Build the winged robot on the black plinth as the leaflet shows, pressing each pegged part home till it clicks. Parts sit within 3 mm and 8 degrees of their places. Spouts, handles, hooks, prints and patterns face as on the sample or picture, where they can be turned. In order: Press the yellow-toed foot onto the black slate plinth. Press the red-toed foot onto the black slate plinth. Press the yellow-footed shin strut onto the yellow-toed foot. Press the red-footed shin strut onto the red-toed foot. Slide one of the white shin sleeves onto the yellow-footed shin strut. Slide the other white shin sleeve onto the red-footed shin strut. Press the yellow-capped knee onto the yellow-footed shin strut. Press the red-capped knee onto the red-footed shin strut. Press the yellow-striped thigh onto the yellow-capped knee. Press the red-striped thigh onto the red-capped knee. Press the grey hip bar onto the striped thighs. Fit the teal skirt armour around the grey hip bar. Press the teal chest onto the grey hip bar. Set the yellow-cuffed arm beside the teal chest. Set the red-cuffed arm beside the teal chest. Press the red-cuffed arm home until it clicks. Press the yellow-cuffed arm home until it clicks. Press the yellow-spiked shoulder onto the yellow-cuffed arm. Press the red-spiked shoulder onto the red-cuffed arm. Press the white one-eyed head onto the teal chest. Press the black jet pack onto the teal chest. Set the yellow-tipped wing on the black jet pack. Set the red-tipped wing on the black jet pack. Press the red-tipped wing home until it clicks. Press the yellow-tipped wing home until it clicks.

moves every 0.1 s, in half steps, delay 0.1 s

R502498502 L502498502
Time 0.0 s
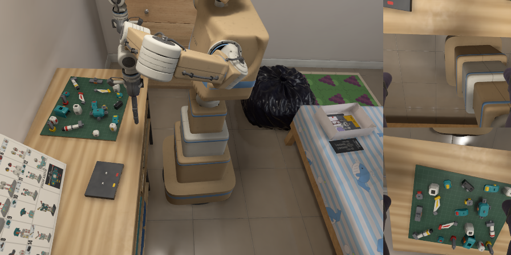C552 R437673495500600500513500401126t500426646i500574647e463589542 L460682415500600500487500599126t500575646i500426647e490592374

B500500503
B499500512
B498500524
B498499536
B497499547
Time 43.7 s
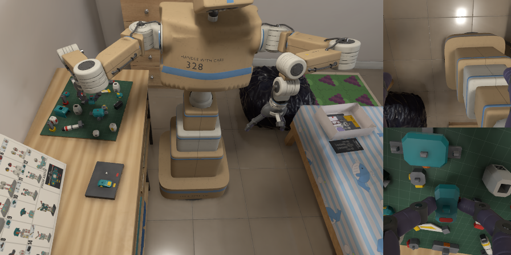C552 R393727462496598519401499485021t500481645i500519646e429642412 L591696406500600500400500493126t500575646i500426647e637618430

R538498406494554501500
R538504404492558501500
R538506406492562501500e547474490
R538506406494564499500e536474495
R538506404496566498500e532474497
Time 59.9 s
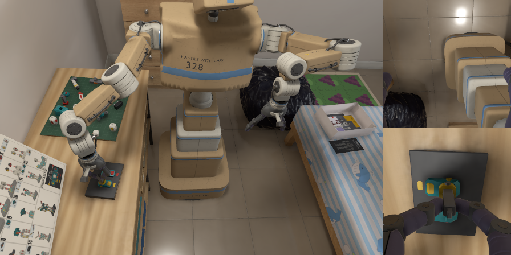C552 R426729361502600498400502508006t500490644i500513645e453639405 L591696406500600500400500493126t500575646i500426647e637618430

R501516506
R501518506
Rt500537472i500447453
hold
hold
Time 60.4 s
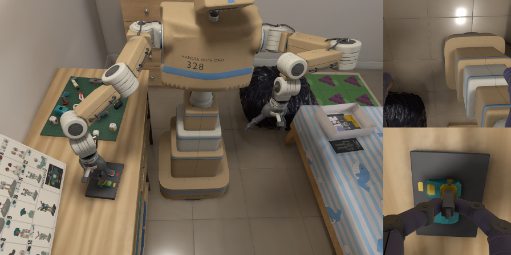C552 R427730361502600498400502507006t500490644i500512644e453640405 L591697406500600500400500493126t500575646i500426647e637618430

R497510506
R497506506
R497502506
R497498506t500530480i500457469
R499498506t500511495i500482493
R499498506t500499500i500501500
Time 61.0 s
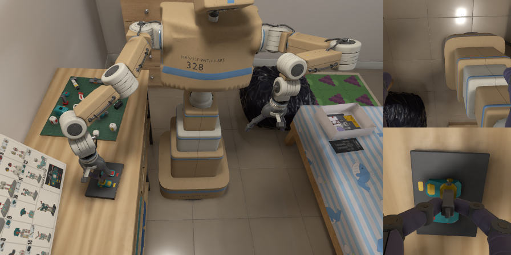C552 R427730361502600498400502507006t500489644i500512645e453640405 L591697406500600500400500493126t500575646i500426647e637618430

R499498506t500498500i500503500
Rt500497500i500504500
hold
hold
Rt500500499
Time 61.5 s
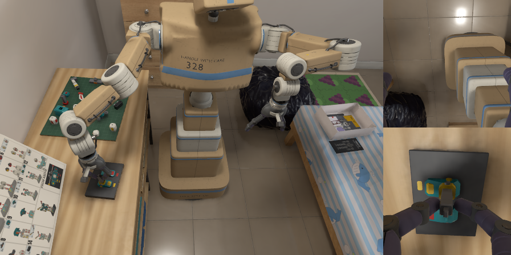C552 R426730361502600498400502508015t500484645i500516645e453640405 L591696406500600500400500493126t500575646i500426647e637618430

Rt500500499
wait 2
R501466506
R497436512500502500500
R481428538500512500500
R462440568500522500500t500499501i500501500e513440509
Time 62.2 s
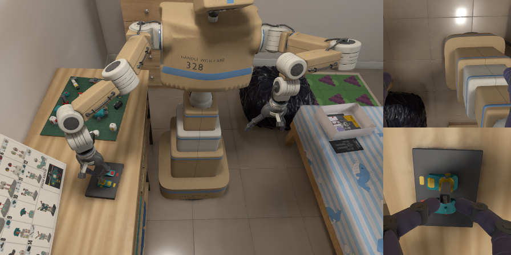C552 R425722363502600498400502509016t500484644i500517645e454636405 L591696406500600500400500493126t500575646i500426647e637618430

R447464587502530500500t500497502i500502501e505452510
R440486597502536500500i500503501e493472507
R436502600502540500500t500498501
R438504596502540500500
R436504598504544500500t500499500
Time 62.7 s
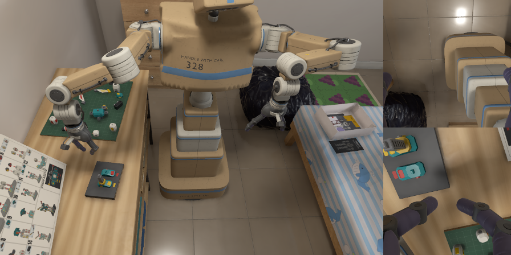C552 R411716385502600497408503539021t500481646i500519646e455625407 L591696406500600500400500493126t500575646i500426647e637618430

R436504598504546500500t500499500
R438504598502546500500
R436504600502548502500
R436504598502550502500e437498517
R440504595502550500500e434498522
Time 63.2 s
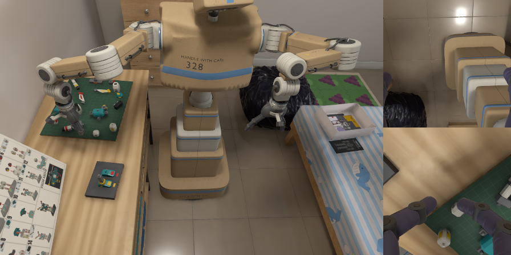C552 R394718411501600498432502573022t500480646i500519646e443625409 L591696406500600500400500493126t500575646i500426647e637618430

R438504598502550500500e428498528
R438504596502548500500
R438504596502546502500
R438504598502546502500
R440502595502544502500
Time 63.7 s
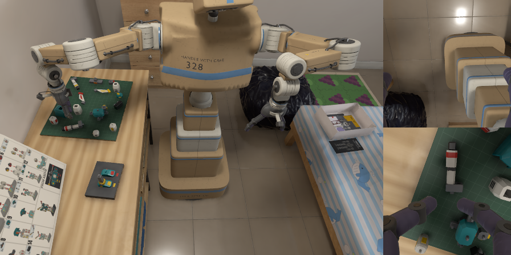C552 R377720436501600499470501596023t500480646i500519646e422625418 L590696406500600500400500493126t500575646i500426647e637618430

R440502595502544502500
R438502598500542502500
R438504596500540502500
R442508591500534500500
R445510587500532500500
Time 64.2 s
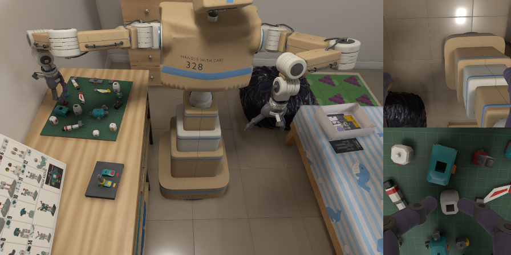C552 R360722461501600500509500600023t500480646i500519646e404628435 L590696406500600500400500493126t500575646i500426647e637619430

R458520568500522502500
R472526547500512502500
R488516521500504502500
hold
hold
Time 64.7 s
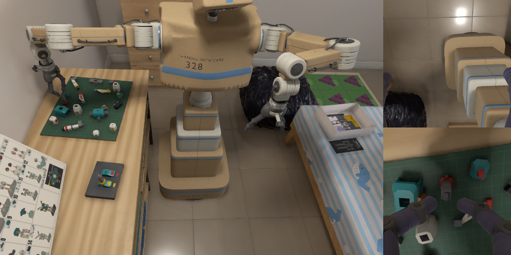C552 R352727474501600500523500597023t500480646i500519646e394633450 L590696406500600500400500493126t500575646i500426647e637619430

hold
R502498502
hold
R502508502t500498500i500502500
R502526502
R502542502500498500500
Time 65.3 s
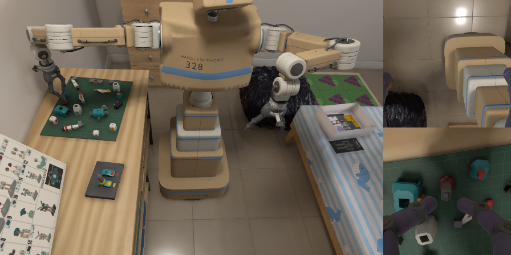C552 R352728474500600500522500597023t500479646i500520646e394633450 L590696406500600500400500493126t500575646i500426647e637619430

R500548502
R500546502
R502532502
R502520500
hold
